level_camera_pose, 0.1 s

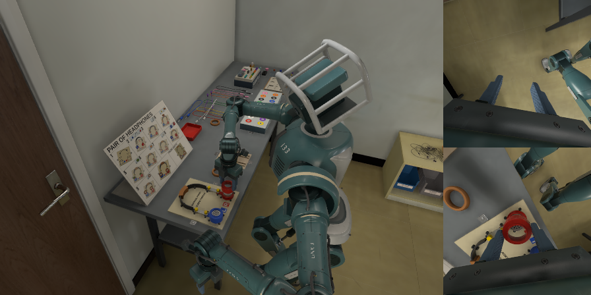R 25 870 841, 0 100 0, 76 0 -65, 55. L -40 883 429, -1 100 0, 74 1 67, 57. Base. Camera 950, 0 62 78, 100 0 0
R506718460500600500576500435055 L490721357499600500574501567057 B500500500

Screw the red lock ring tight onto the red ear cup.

R506719460500600499576500435043
